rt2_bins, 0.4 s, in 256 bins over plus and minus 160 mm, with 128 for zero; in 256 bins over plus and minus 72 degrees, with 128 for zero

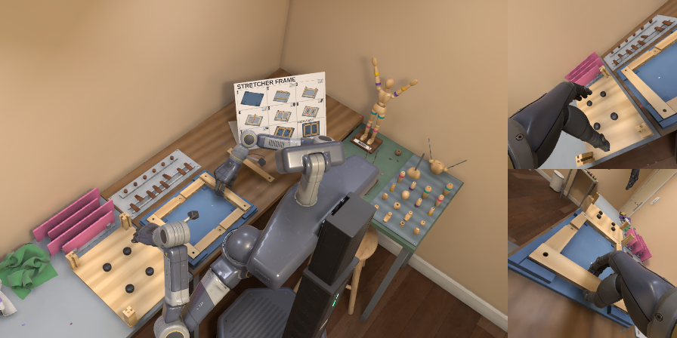R 429 -108 23, -1 15 -99, 1 99 15, 30, tips 15 25 124, 23 70 126, 6 70 125, -10 42 56, -22 42 51. L 348 321 203, 0 0 -100, -100 0 0, 96, tips 15 12 123, 21 -106 124, 4 -106 125, -13 -107 122, -28 -104 102. Base. Camera -337 828 1571, 37 -54 -76, -76 -64 9

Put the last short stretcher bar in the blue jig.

0 128 131 122 115 127 128 213 128 128 128 128 128 128 128 128 128 128 128 128 128 128 128 128 128 128 128 128 128 0 128 128 128 128 128 128 128 128 128 128 128 128 128 128 128 128 128 128
